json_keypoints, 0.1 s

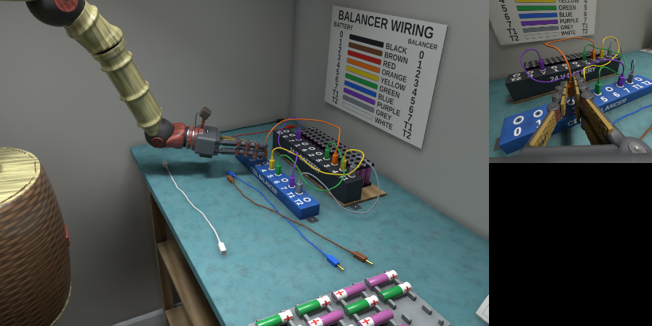R 729 58 84, 91 -37 -19, -38 -92 -2, 11. Base. Camera 239 -877 576, 38 80 -45, 90 -43 0
{"arm": {"points": [620.3, 103.0, 107.3, 735.1, 72.6, 84.7, 723.5, 44.4, 84.2]}, "base": [0.0, 0.0, 0.000]}

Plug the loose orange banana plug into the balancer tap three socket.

{"arm": {"points": [620.0, 103.1, 101.9, 732.9, 67.9, 79.3, 725.3, 49.4, 79.0]}}
